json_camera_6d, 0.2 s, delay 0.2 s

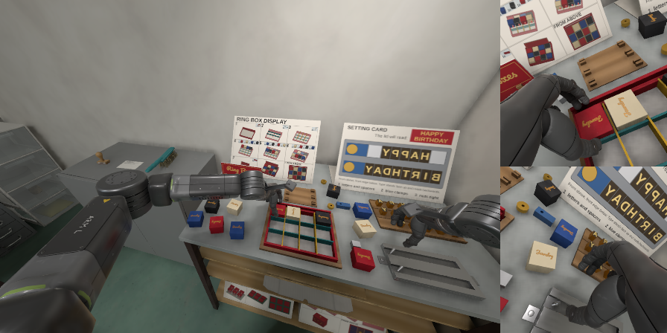R 449 194 492, 2 82 58, 30 -56 78, 56, tips 15 12 124, 24 82 126, 6 83 125, -10 40 67, -21 39 60. L 103 152 633, 30 82 49, -24 56 -79, 54, tips 15 -12 125, 24 -80 125, 7 -81 125, -10 -40 61, -21 -39 56. Base. Head 15 31. Camera 544, -2 -82 -58
{"right": {"position": [0.449, 0.194, 0.492], "rotation": [-0.955, -0.155, 0.253, 0.296, -0.557, 0.776], "gripper": 0.056, "thumb": [0.015, 0.012, 0.124], "index": [0.024, 0.082, 0.126], "middle": [0.006, 0.083, 0.125], "ring": [-0.010, 0.040, 0.067], "little": [-0.021, 0.039, 0.060]}, "left": {"position": [0.103, 0.152, 0.633], "rotation": [0.921, -0.120, -0.369, -0.244, 0.561, -0.791], "gripper": 0.054, "thumb": [0.015, -0.012, 0.125], "index": [0.024, -0.080, 0.125], "middle": [0.007, -0.081, 0.125], "ring": [-0.010, -0.040, 0.061], "little": [-0.021, -0.039, 0.056]}, "base": [0.000, 0.000, 0.000], "head": [0.259, 0.544]}

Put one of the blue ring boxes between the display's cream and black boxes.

{"right": {"position": [0.449, 0.194, 0.492], "rotation": [-0.955, -0.155, 0.253, 0.296, -0.557, 0.776], "gripper": 0.056, "thumb": [0.015, 0.011, 0.124], "index": [0.024, 0.083, 0.126], "middle": [0.006, 0.082, 0.124], "ring": [-0.010, 0.040, 0.067], "little": [-0.021, 0.039, 0.060]}, "left": {"position": [0.056, 0.121, 0.607], "rotation": [0.931, -0.116, -0.346, -0.227, 0.560, -0.797], "gripper": 0.057, "thumb": [0.015, -0.011, 0.124], "index": [0.024, -0.082, 0.125], "middle": [0.007, -0.083, 0.125], "ring": [-0.010, -0.040, 0.064], "little": [-0.021, -0.039, 0.058]}, "base": [0.000, 0.000, 0.000], "head": [0.258, 0.544]}
